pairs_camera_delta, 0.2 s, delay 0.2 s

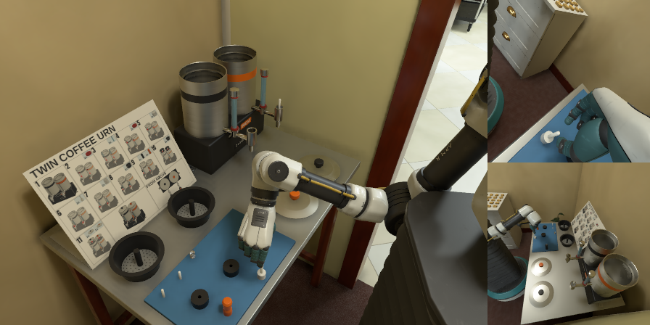R 45 227 880, 0 77 64, -25 62 -75, 11, tips 15 28 124, 15 66 126, 7 44 74, -10 40 66, -22 39 59. Base. Camera 833, 1 -77 -64

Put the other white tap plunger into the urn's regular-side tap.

position x=-1 y=+9 z=+7 rotation rx=+0.0 ry=+0.1 rz=+0.1 grip=-1 thumb thumb_x=+0 thumb_y=+0 thumb_z=+0 index index_x=+0 index_y=+0 index_z=+0 middle middle_x=+0 middle_y=+0 middle_z=+0 ring ring_x=+0 ring_y=+0 ring_z=+0 little little_x=+0 little_y=+0 little_z=+0 | base forward=+0 left=+0 turn_left=+0.0
